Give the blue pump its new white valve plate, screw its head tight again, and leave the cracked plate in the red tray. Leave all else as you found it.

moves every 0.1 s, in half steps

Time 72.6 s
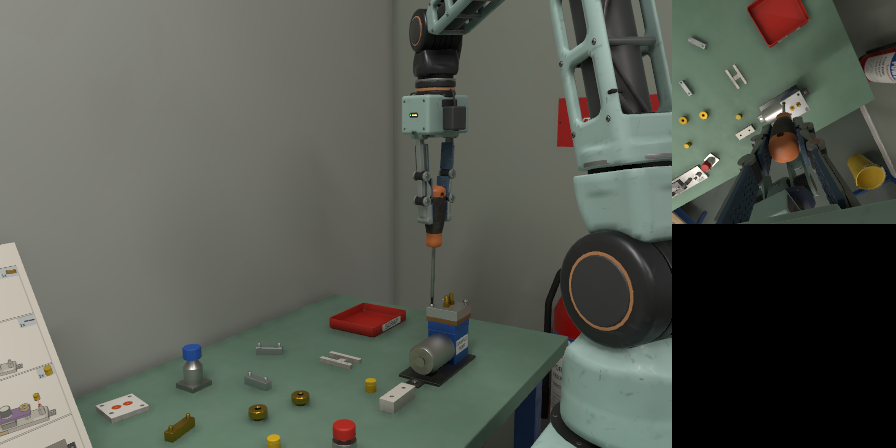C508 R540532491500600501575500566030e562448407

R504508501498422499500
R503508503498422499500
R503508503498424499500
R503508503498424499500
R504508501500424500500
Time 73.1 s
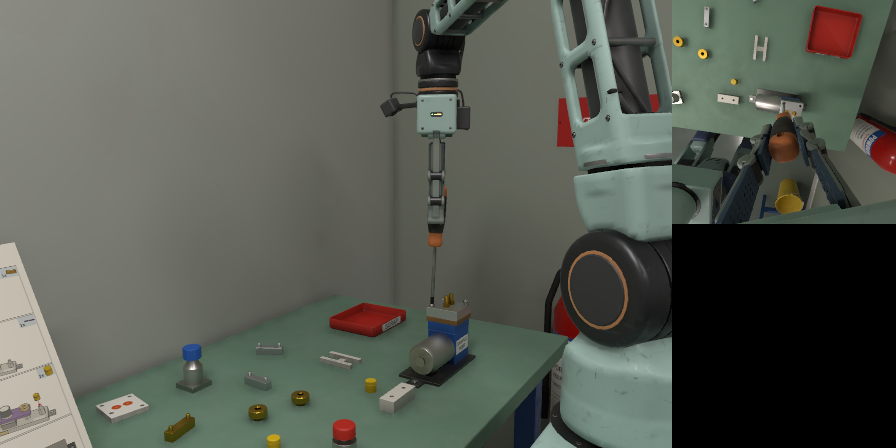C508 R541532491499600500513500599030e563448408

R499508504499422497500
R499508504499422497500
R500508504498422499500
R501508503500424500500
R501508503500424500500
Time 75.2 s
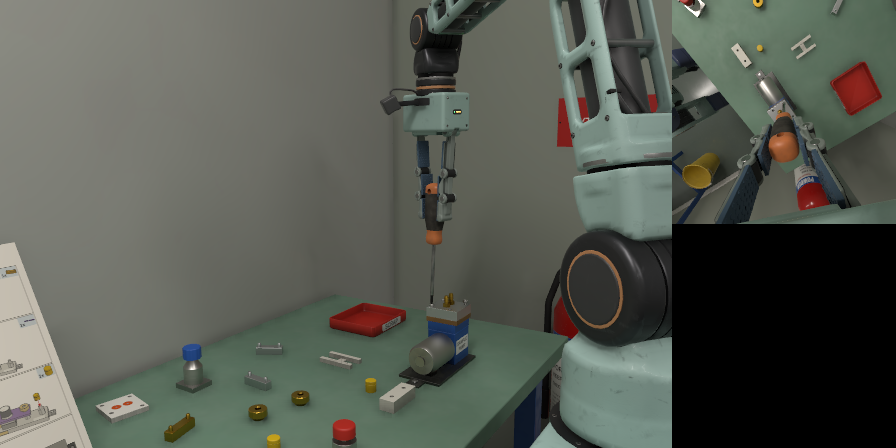C508 R540531493500600500444500583030e563448409

R502498494500618500500
R498500493500618500500
R497500492500618500500
R496500494500618500500
R495500496500616500500
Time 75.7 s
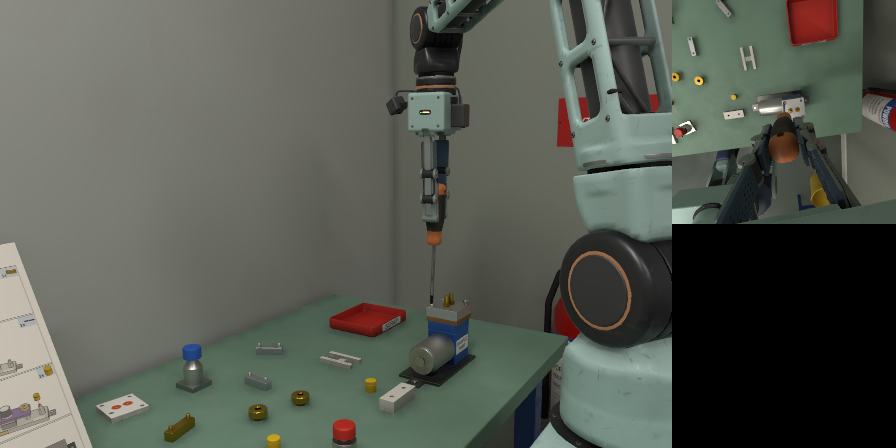C508 R540531491500600500559500581030e562448407

R494500498500616500500
R493500497500618500500
R494500500499616502500
R495500502499618502500
R492500503500618500500
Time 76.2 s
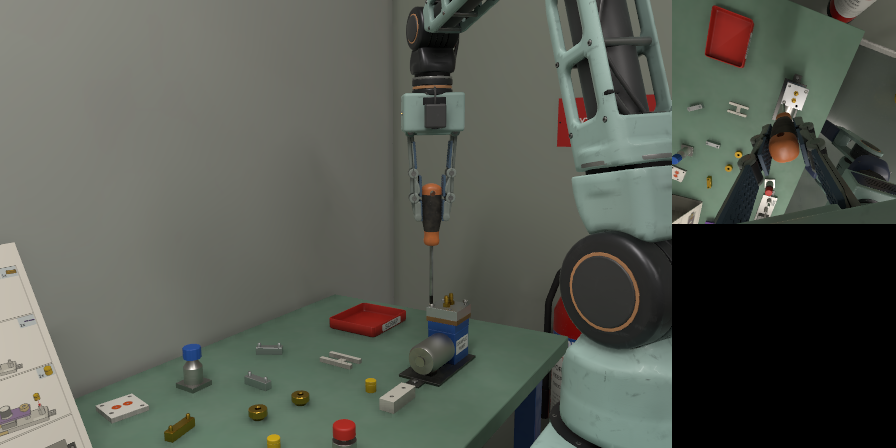C508 R539531490500600500600500495030e561448407

R494500504500618500500
R497500507500616500500
R498500506502618501500
R499500504502618501500
R500498506500616500500
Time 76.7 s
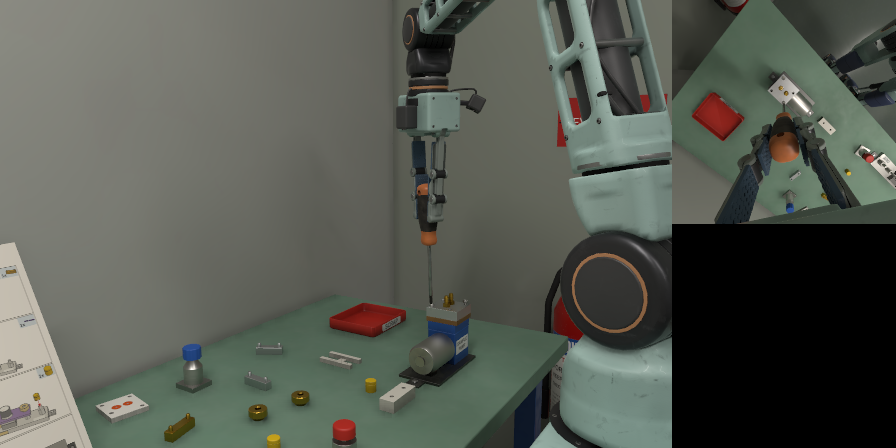C508 R537531492500600500529500404030e558448408

R501498509500616500500
R502502507500608500500
R501504503500568500500
R502504501500518500500
R499506497500454500500
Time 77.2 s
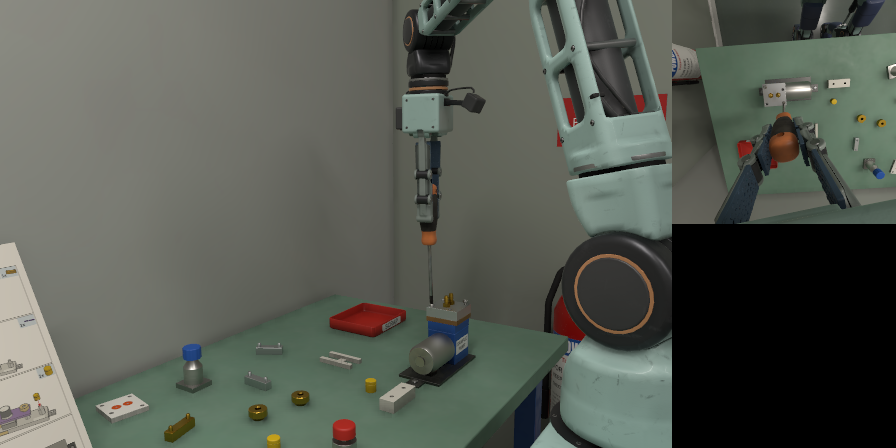C508 R538531493500600500457500410030e556449409

R496508494500406500500
R498506495499386502500
R500506494499384502500
R501506492499380502500
R499506491500380500500
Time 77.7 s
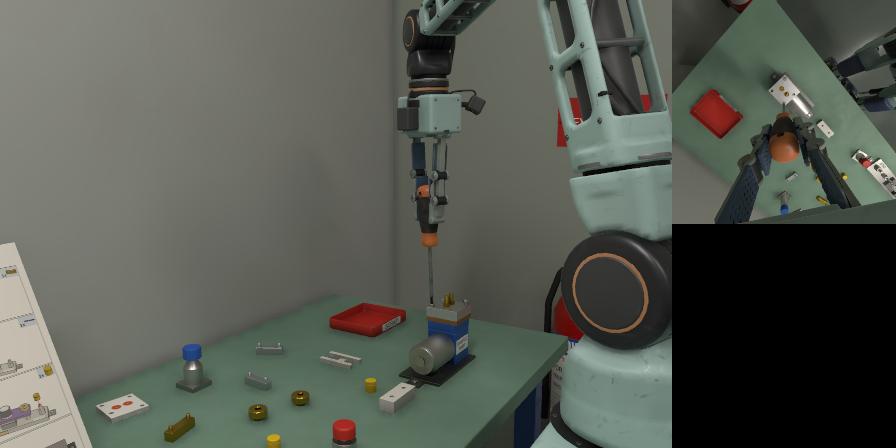C508 R538532491500600501554500416030e559448408

R503506497497382501500
R505506498497382501500
R504506500497380501500
R503506497500380500500
R503506499500384500500
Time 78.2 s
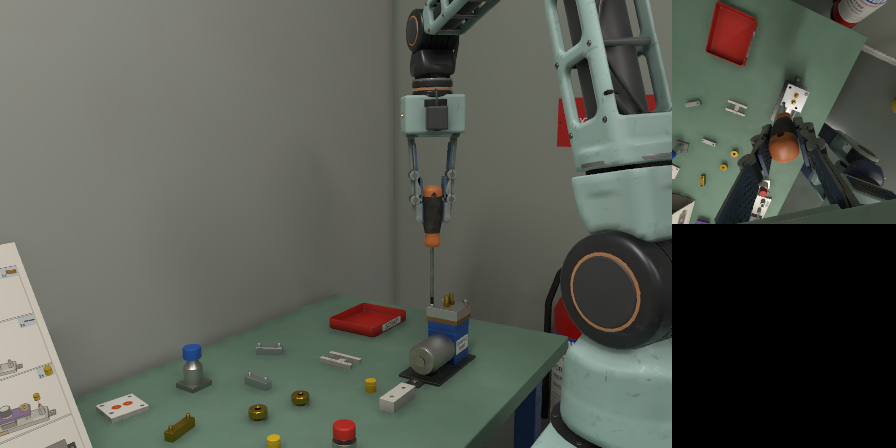C508 R539532490500600500599500512030e561448407

R506506502499382502500
R502506505497380501500
R501506503500380500500
R499506502500382500500
R500506504499382502500
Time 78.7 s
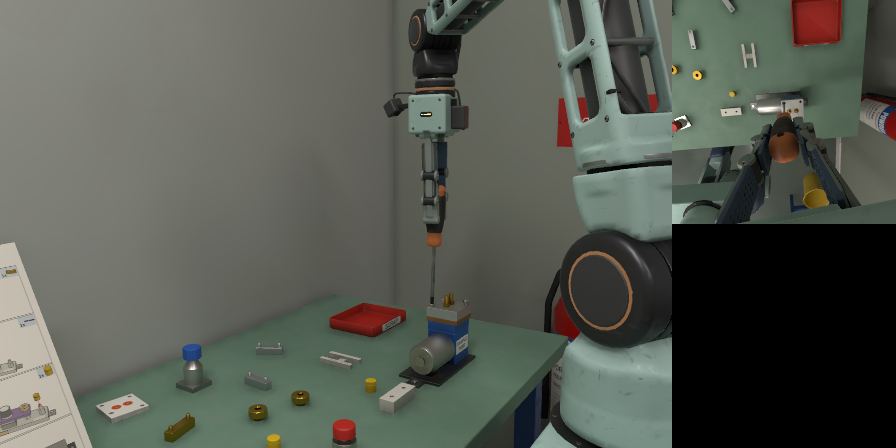C508 R540532491501600501534499594030e562448408

R500506506497382501500
R499506504499382502500
R499508504499384502500
R498508506499382502500
R498508506499382502500
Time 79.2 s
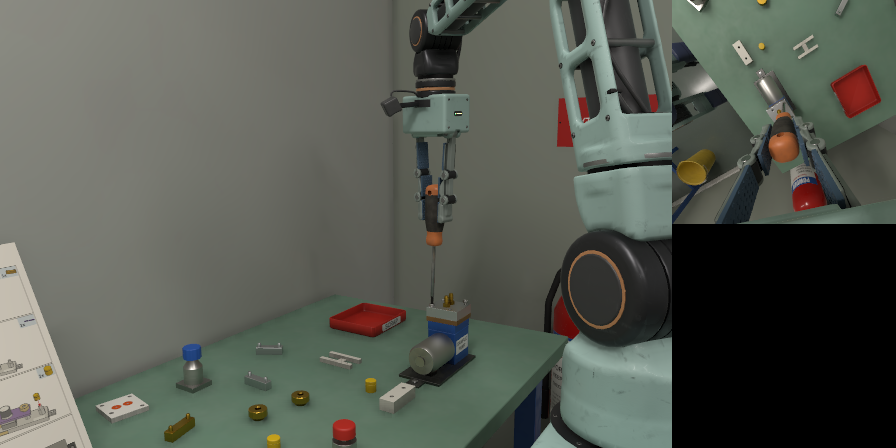C508 R540532493500600500431500573030e563448410

R494508504500388500500
R495508502500430500500
hold
R499508502499496502500
hold
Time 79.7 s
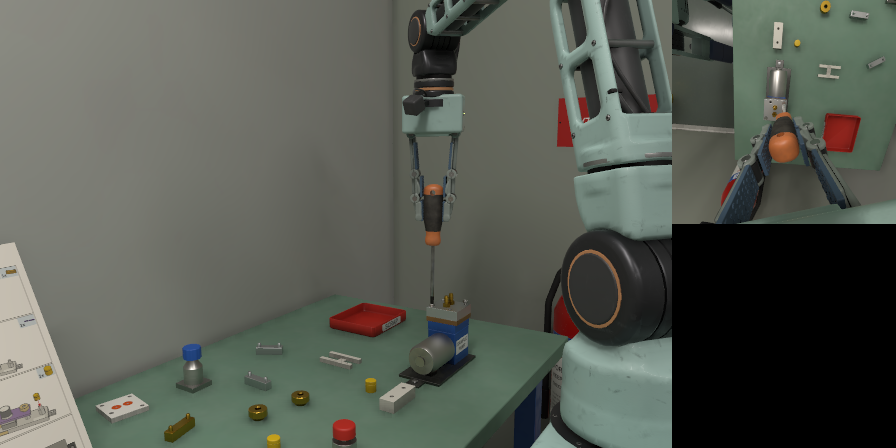C508 R540532493500600500404500528030e563449411

hold
R498502499
R498496499500508500500
R499494497500548500500
R505496498499592502500
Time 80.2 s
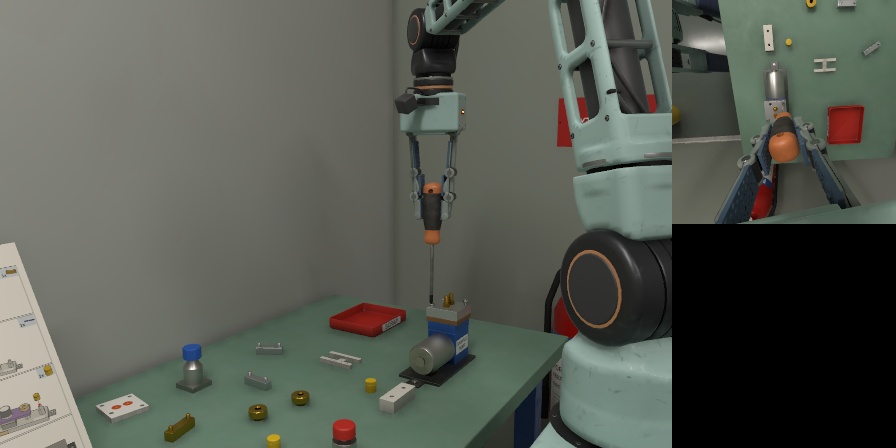C508 R540531493500600500414500551030e563448410

R508498497499614502500
R503498493500616500500
R499500491501618498500
R499500491501618498500
R500500496498618499500
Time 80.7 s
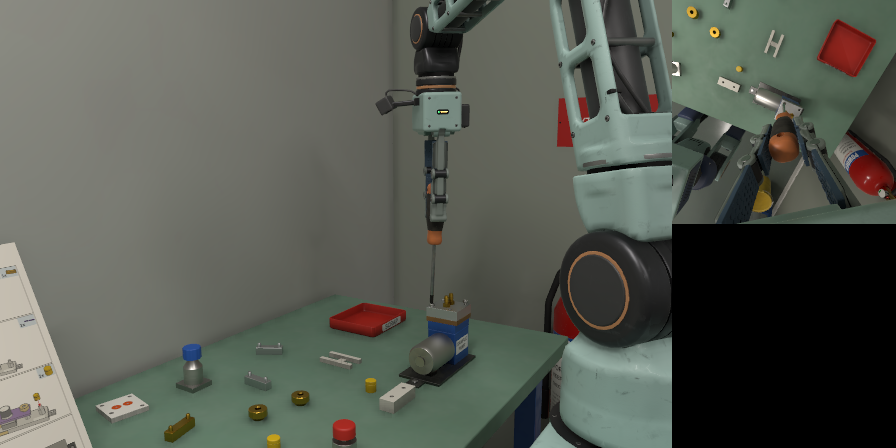C508 R540531491500600500506500600030e563448408

R499500497497618501500
R496500494500618500500
R496498494500618500500
R495498496500618500500
R494500500500616500500
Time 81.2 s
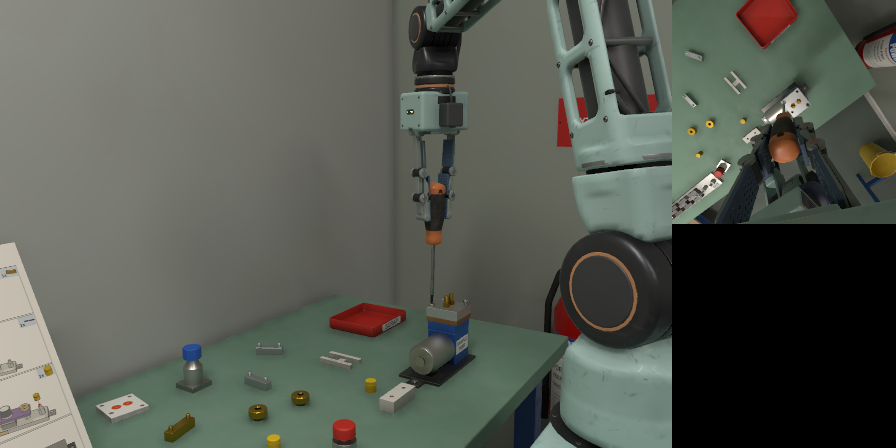C508 R539531490500600500593500538030e561448407

R492502499500618500500
R493500502500616500500
R495500502500618500500
R494500504500620500500
R496500505500618500500
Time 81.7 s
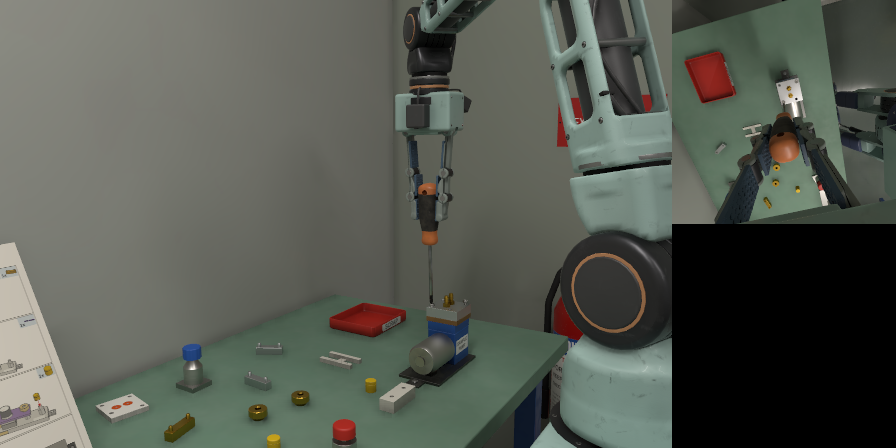C508 R538531491500600499575499434030e559448408

R498500506502616501500e501502503
R500500506502616501500
R500500506502618501500
R499500508500618500500
R502500505500610500500
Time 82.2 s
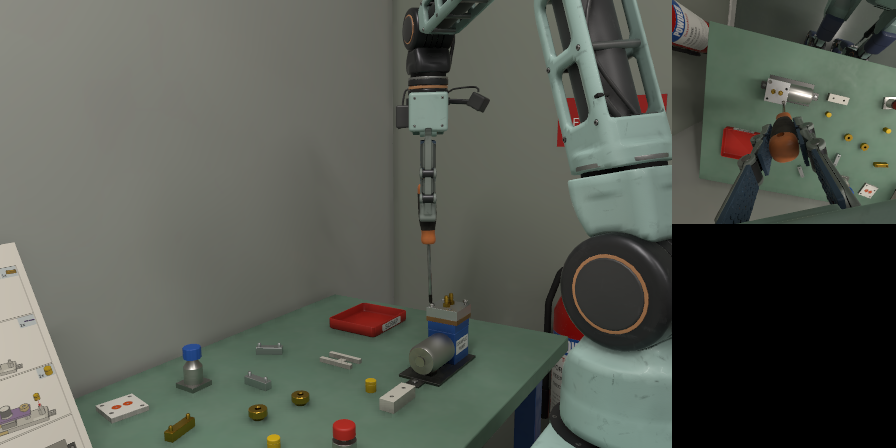C508 R538531493500600500475500403030e558449409

R503502503500568500500
R502504501500514500500
R499506497500454500500
R496508494500406500500
R497506492500386500500
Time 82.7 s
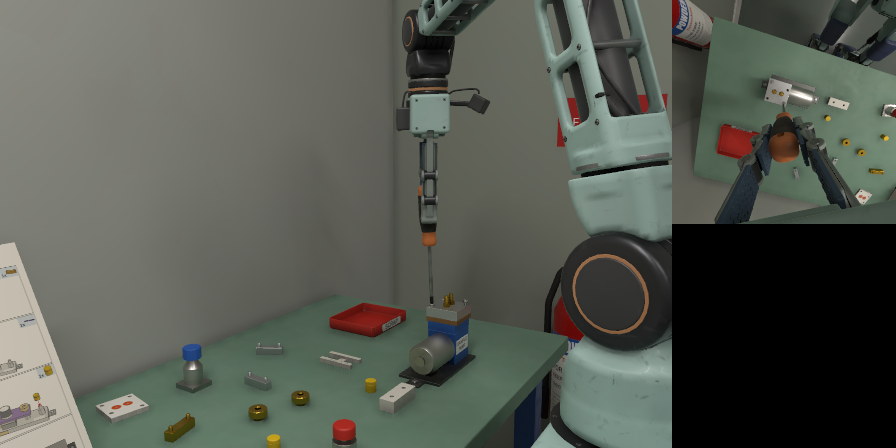C508 R538532492500600500492500400030e558449409

R500506494499382502500
R501506496497382501500
R500506496498382499500
R502506494500382500500
R506506496499380502500
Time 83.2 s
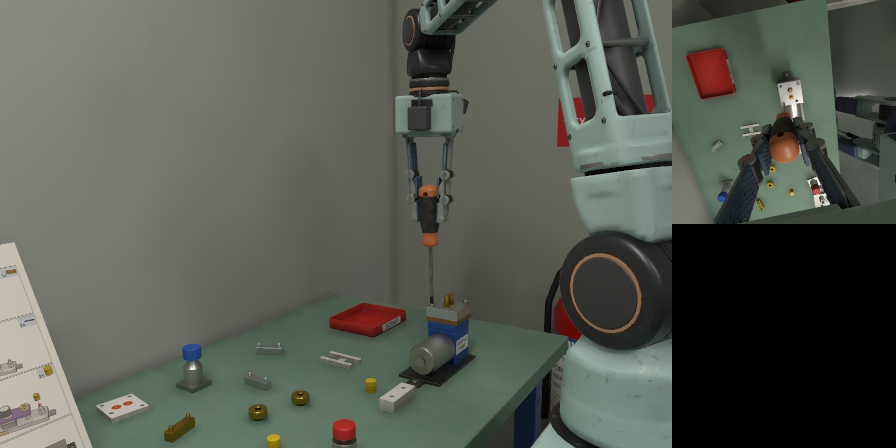C508 R538532491500600501591500458030e560448407

R504506500497380501500
R502506501498380499500
R503506499500378500500
R506506502499378502500
R506506502499380502500
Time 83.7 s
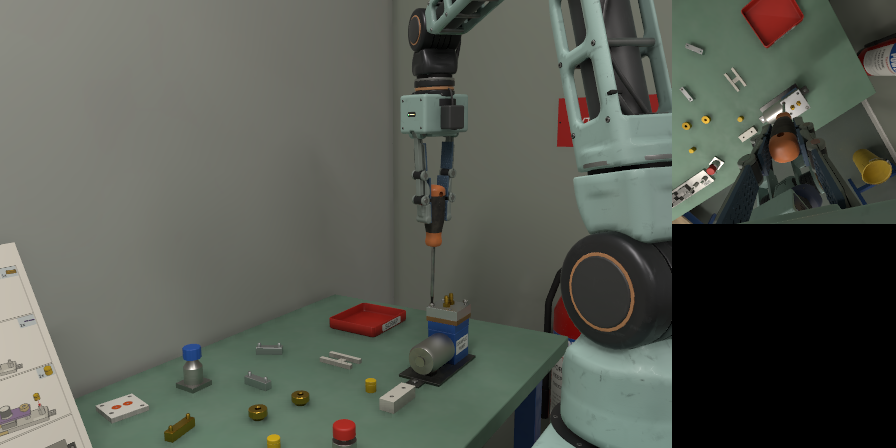C508 R540532491500600500577500564030e562448407

R501506503500382500500
R501506503500382500500
R498506506498380499500
R499508508497380501500
R500508504499380502500
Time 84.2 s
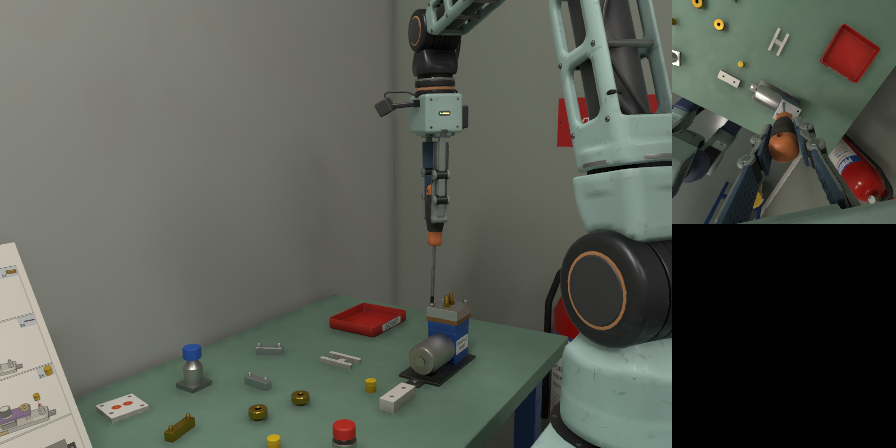C508 R540531492501600500476500597030e563448409

R499508504499382502500
R494508504500380500500
R493508506498382499500
R495508507497390501500
R497508503499430502500
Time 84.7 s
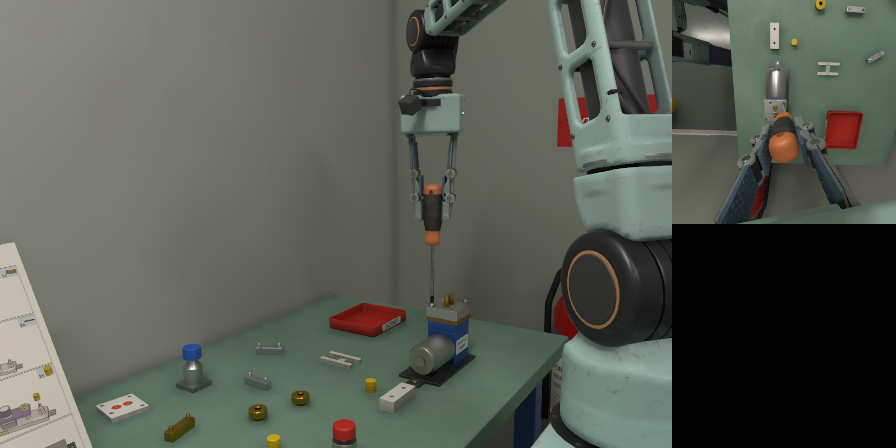C508 R540531494501600500404501528030e564449411

hold
hold
R499508502499498502500
hold
hold
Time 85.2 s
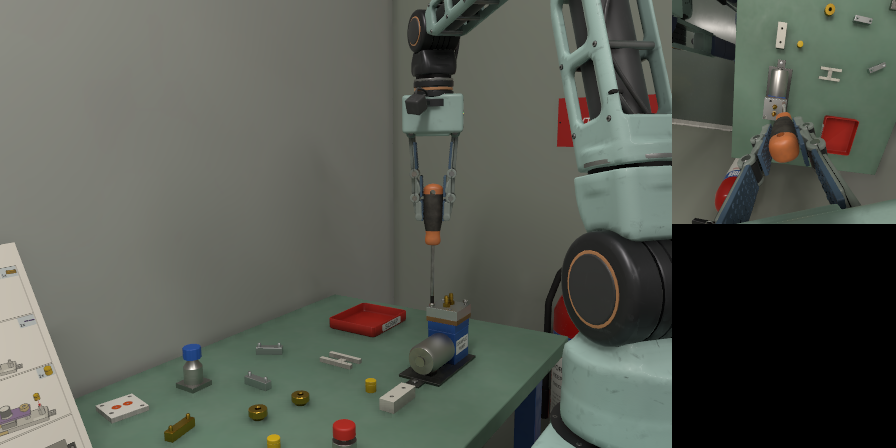C508 R540531493500600500403500523030e564449411

R498502499
R498496499500510500500
R499494497500550500500
R505496498499594502500
R508498497499614502500
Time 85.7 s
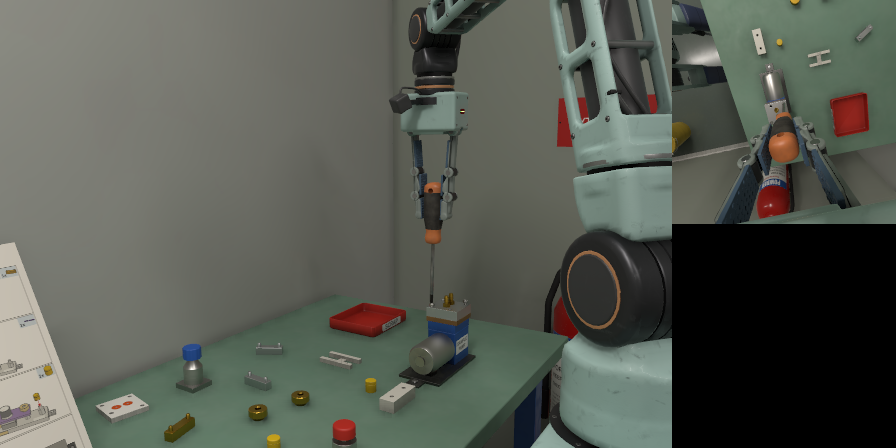C508 R540531493500600500424500565030e564449410

R504498495500618500500
R499500491501616498500
R501500492500618500500
R500498494500618500500
R498500495498618499500
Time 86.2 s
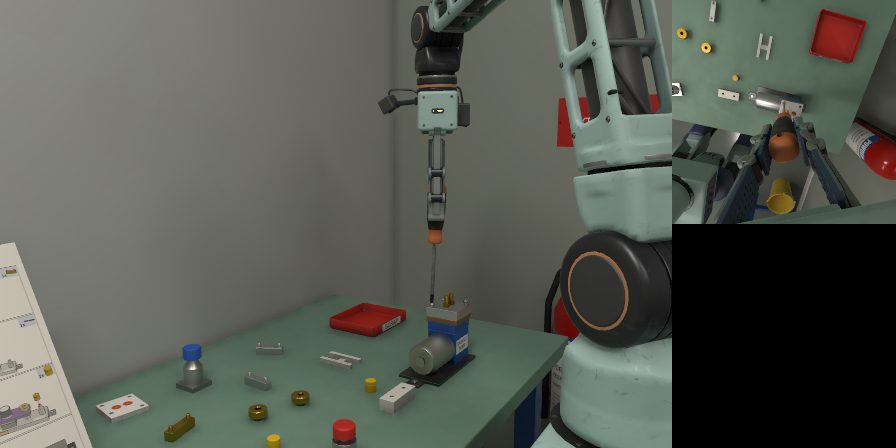C508 R540531491500600500524500597030e563448408

R495500496498616499500
R495500496500618500500
R496500494502618501500
R494500498500616500500
R492500499500616500500
